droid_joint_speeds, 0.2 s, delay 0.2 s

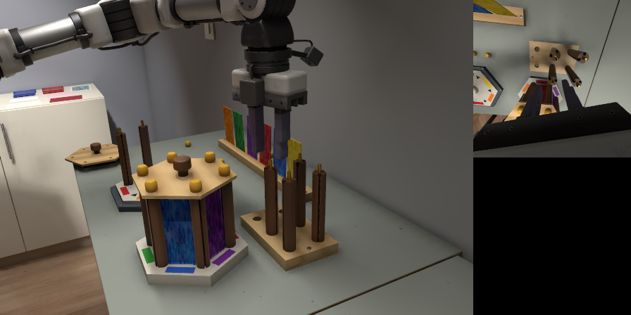R joints -18 101 89 84 79 92 87, 764 -236 175, 0 0 -100, 45 -89 0, 38. Torso joints 624. Base. Camera 551 -798 388, 25 90 -35, 96 -29 -5

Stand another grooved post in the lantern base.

[0.01, -0.16, 0.17, 0.06, 0.16, -0.15, 0.00, 0.65, 0.001, 0.000, 0.000, 0.00]
